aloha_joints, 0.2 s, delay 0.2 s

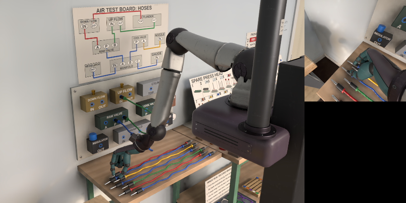R joints 8 85 20 98 -28 -35 10, 487 198 900, -9 42 -90, 97 25 2, 10, tips 15 29 124, 15 65 126, 7 43 74, -10 40 66, -22 39 59. Torso joints 966. Base. Camera -405 790 1604, 71 -61 -35, -66 -75 0
[0.146, 1.491, 0.346, 1.717, -0.492, -0.609, 0.170, 0.11, 0.015, 0.029, 0.124, 0.015, 0.065, 0.126, 0.007, 0.043, 0.074, -0.010, 0.040, 0.066, -0.022, 0.039, 0.059, 0.966, 0.000, 0.000, 0.000]

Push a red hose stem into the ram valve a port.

[0.384, 1.617, 0.460, 1.593, -0.717, -0.555, 0.387, 0.10, 0.015, 0.029, 0.124, 0.015, 0.065, 0.126, 0.007, 0.043, 0.074, -0.010, 0.041, 0.066, -0.021, 0.039, 0.060, 0.966, 0.000, 0.000, 0.000]
